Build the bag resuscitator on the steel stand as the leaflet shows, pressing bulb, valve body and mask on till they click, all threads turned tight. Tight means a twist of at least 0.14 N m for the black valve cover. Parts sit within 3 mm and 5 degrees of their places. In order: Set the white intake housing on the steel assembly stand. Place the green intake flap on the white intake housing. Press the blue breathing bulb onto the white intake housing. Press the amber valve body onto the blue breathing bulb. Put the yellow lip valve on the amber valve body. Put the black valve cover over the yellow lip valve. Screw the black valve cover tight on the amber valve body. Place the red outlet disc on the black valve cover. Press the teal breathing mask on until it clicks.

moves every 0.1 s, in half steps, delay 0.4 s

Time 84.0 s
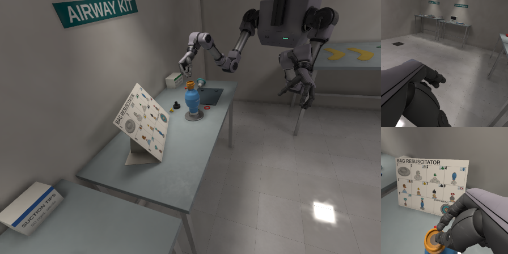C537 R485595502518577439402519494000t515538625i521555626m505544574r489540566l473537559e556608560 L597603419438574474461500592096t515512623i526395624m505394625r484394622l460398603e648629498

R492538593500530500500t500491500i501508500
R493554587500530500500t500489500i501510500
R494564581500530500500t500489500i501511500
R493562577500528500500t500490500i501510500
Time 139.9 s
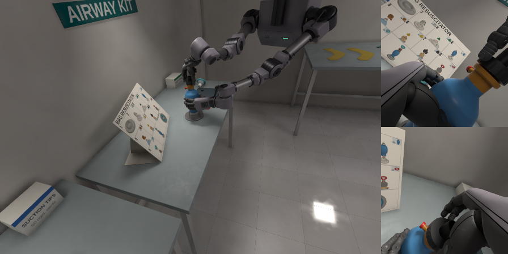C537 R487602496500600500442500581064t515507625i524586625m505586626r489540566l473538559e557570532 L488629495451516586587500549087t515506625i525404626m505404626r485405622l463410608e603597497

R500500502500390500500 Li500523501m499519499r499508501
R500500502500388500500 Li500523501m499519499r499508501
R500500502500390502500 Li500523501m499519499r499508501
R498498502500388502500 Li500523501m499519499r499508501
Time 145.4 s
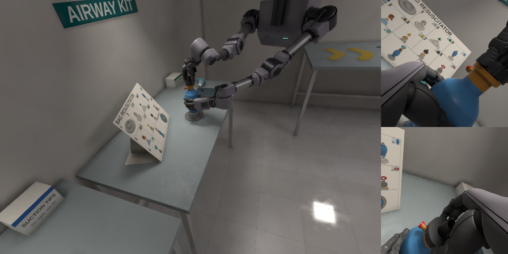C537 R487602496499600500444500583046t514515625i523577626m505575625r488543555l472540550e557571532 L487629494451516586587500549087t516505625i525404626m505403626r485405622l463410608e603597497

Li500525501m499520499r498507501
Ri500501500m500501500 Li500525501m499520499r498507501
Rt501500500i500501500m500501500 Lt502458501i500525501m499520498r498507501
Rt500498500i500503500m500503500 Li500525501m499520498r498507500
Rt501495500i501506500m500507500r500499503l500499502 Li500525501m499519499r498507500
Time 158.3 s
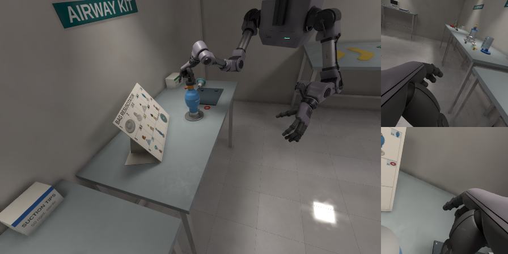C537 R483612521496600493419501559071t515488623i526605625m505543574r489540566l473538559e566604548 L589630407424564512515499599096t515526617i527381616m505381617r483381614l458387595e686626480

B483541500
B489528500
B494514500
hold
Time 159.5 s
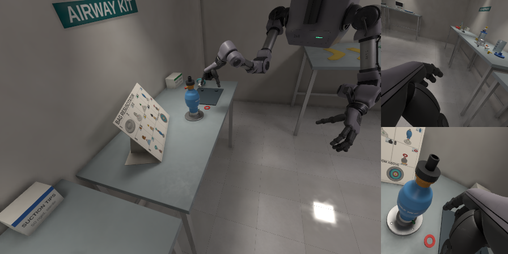C537 R517613503496600493419501558071t515488623i526605625m505543574r489540566l473538559e599604530 L623630389424564512515499599096t515526617i527381616m505381617r483381614l458387595e719626463

hold
hold
hold
hold
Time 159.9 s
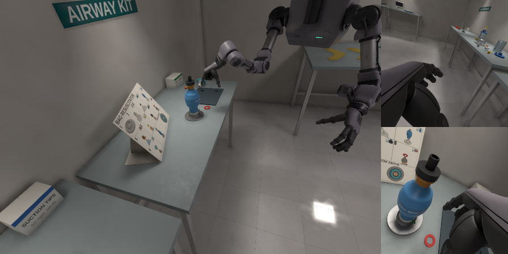C537 R517613503496600493419501558071t515488623i526605625m505543574r489540566l473538559e599604530 L623630389424564512515499599096t515526617i527381616m505381617r483381614l458387595e719626463

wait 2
R495538517498500500500t501508502i500497501
R489576535t500511502i499494501
R487594547496500503500t500514501i499491501
R487592546t500512497i499490500
R486594544496500503500t500510493i499490498
R486594544496500503500t500508490i499490493
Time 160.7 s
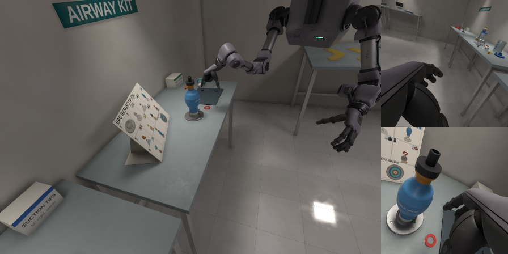C537 R516618505496600492419502558067t515491624i526603625m505543574r489540566l473538559e599605532 L623630388424564512515499599096t515526617i527381616m505381617r483381614l458387595e720626463

R488592543496500503500t500504493i499490489
R490586541496500501500t500504493i500496493
R493552524i500496493
R496520509t500509498i499493500m500500499r500500499l500500499
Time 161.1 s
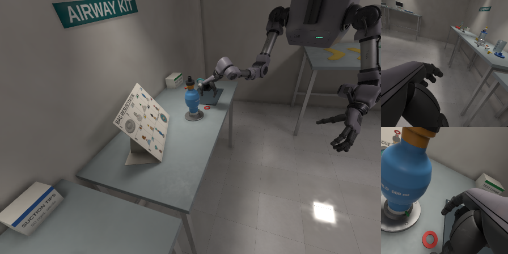C537 R513638514495599490419502558044t515507620i524589625m505543574r489540566l473538559e602615543 L623630389424564512515499599096t515526617i527381616m505381617r483381614l458387595e720626462

Rt500501499i500499498m500501500r500500501l500500501
Ri500501499m500500501l500500501
R500502500m500500501r500500501l500500501
R498520492500502502500t500498500
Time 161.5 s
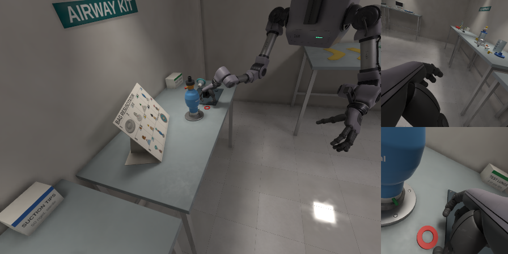C537 R511653521494599488419502558035t515513612i524581615m505543574r489540566l473538559e604621553 L623630389424564512515499599096t515526617i527381616m505381617r483381614l458387595e720626462

R497538484
R497540484
R498532492
R497526496
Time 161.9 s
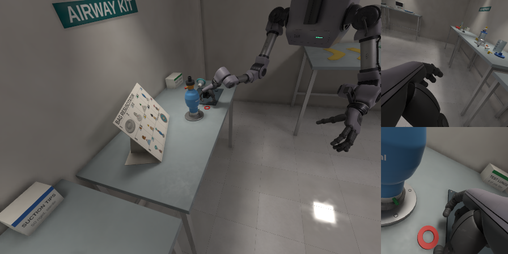C537 R511653521494599488419502558034t515514612i524580613m505544575r489540566l473538560e604621553 L623630389424564512515499599096t515526617i527381616m505381617r483381614l458387595e720626463

R498524498
R500514498
hold
hold
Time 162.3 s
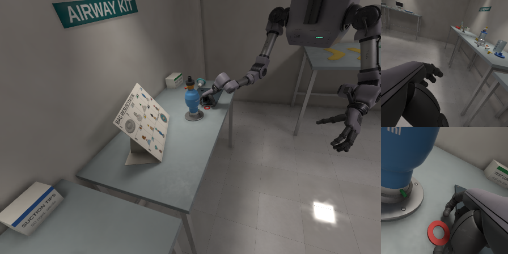C537 R511661518493599488419501559034t515513612i524580613m505544575r489540566l473538560e604621552 L623630389424564512515499599096t515526617i527381616m505381617r483381614l458387595e719626463

hold
Rt501503497i500496497
Rt500507497i499493497
Rt500510497i499490497
Rt500511499i499490499
Rt500509500
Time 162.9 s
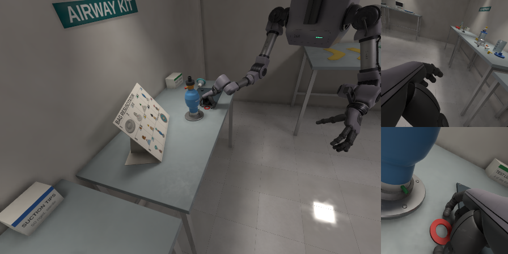C537 R510663518493599488419501559034t515513612i524580613m505544575r489540566l473538560e604621552 L623630389424564512515499599096t515526617i527381616m505381617r483381614l458387595e720626463

Rt501502499i500498499m500500499r500500499l500500499
R500502500t501504498i500496498m500500497r500500497l500500497
hold
R500496500m500500497r500500497
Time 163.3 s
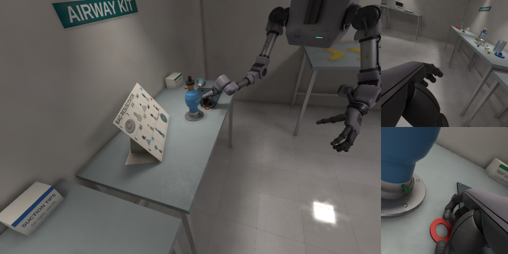C537 R510663518493599488419501559023t515520609i523572610m505544575r489540566l473538560e604621552 L623630389424564512515499599096t515526617i527381616m505381617r483381614l458387595e720626462

R500490500t501504499m500500497r500500497l500500498
R500484500
R500482500m500500497r500500497l500500498
R500476498
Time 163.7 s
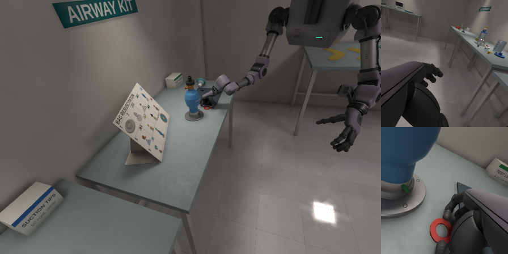C537 R510664518493599488419501559023t515520609i523572610m505544572r489540564l473538557e604621552 L623630389424564512515499599096t515526617i527381616m505381617r483381614l458387595e720626463

R500464498m500500497r500501497l500500498
R495442497
R489416494m500500497l500501498
R485400489m500501498r500501499
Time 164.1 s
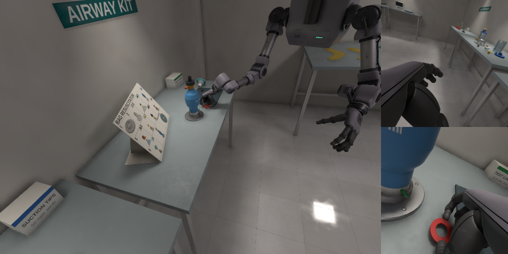C537 R510660518493599488419501559023t515520609i523572610m505544569r489540560l473538555e604621551 L623630389424564512515499599096t515526617i527381616m505381617r483381614l458387595e720626463

R485394489
R485394489500500500500
R485396489r500501500l500501499
R483394487
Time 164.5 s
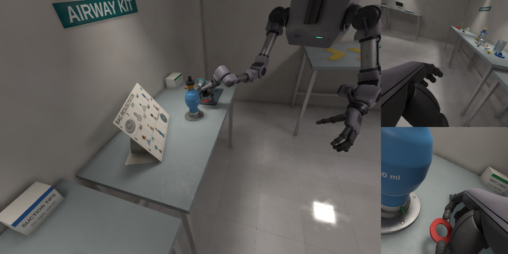C537 R509646517493599488419501559023t515520609i523572610m505544566r488541558l473538553e602619549 L623630389424564512515499599096t515526617i527381616m505381617r483381614l458387595e720626462

R481398486
R478400484
R476402480
R471398477
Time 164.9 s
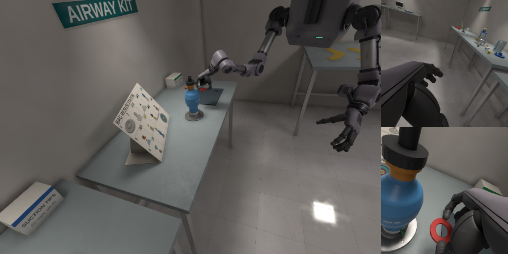C537 R506623514493599488419501559023t515520609i523572610m505545565r488542557l473539552e595611543 L623630389424564512515499599096t515526617i527381616m505381617r483381614l458387595e720626463

R469402476
R459428469
R445478458500500502500
R452508463
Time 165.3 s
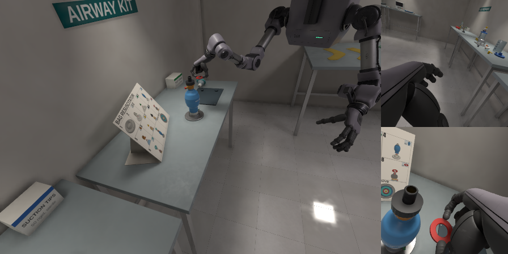C537 R501602511493599488419501559023t515520609i523572610m505545565r488543557l472540552e586599537 L623630389424564512515499599096t515526617i527381616m505381617r483381614l458387595e720626463

R475510478
hold
hold
hold
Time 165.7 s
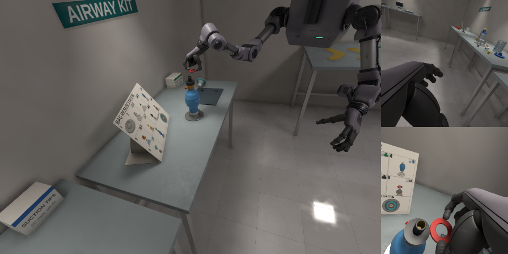C537 R490591502493599488419501559023t515520609i523572610m505545565r488543557l472540552e577579530 L623630389424564512515499599096t515526617i527381616m505381617r483381614l458387595e719626463

R494504491
R490508482
R489510478
R490510480
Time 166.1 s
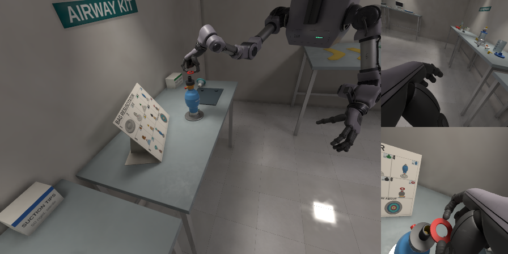C537 R490591502492599488419501559023t515520609i523572610m505545565r488543557l472540552e577578530 L623630389424564512515499599096t515526617i527381616m505381617r483381614l458387595e720626463

R493506487
hold
hold
hold
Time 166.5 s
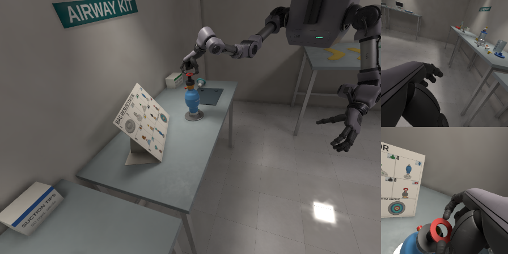C537 R488593498492599488419501559023t515520609i523572610m505545565r488543557l472540552e577576529 L623630389424564512515499599096t515526617i527381616m505381617r483381614l458387595e720626463

R500506502
R500514502
R500520500
R500522500
R500520500
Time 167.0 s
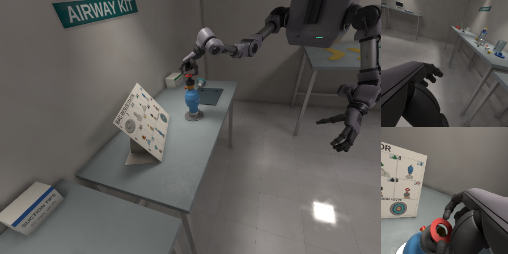C537 R487594497492599488419501559023t515520609i523572610m505545565r488543557l472540552e577574528 L623630389424564512515499599096t515526617i527381616m505381617r483381614l458387595e720626463

R500520500
R500520500
R500520500
R500512500
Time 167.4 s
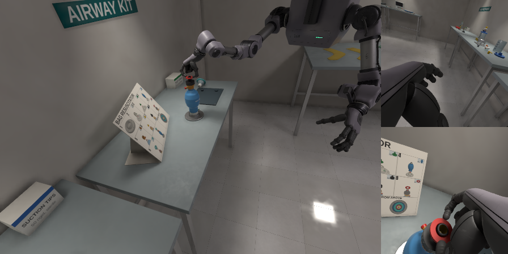C537 R487597497492599488419501559023t515520608i523572610m505545565r488543557l472540552e577576529 L623630389424564512515499599096t515526617i527381616m505381617r483381614l458387595e720626463

hold
R500500500
hold
Rt501503500i500497499
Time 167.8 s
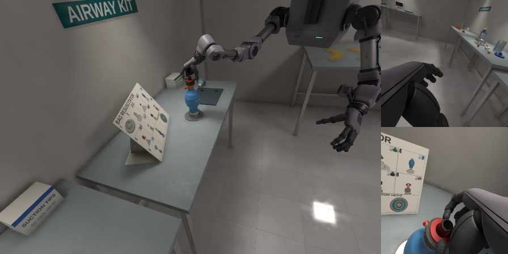C537 R487602497492599488419501559023t515520608i523572610m505545565r488543557l472540552e578578529 L623630389424564512515499599096t515526617i527381616m505381617r483381614l458387595e720626463

Rt500501500i500499500
Rt500499500i500501500
hold
Rt500498500i500502500
Rt500497500i500503500m500500502r500499502l500499502
Rt500494502i500506501m500499505r500499505l500499504
Rt500493504i500507504m500499507r500499505l500499505
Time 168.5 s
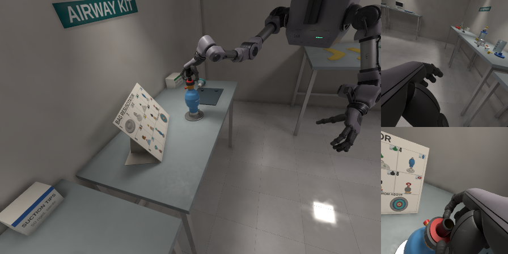C537 R487602497492599488419501559024t515520609i523572610m505545565r488543557l472540552e578578529 L623630389424564512515499599096t515526617i527381616m505381617r483381614l458387595e720626463

Rt500495504r500499505l500499505
Rm500500504r500499504
R500498500m500500503r500499503
R500486500l500500501
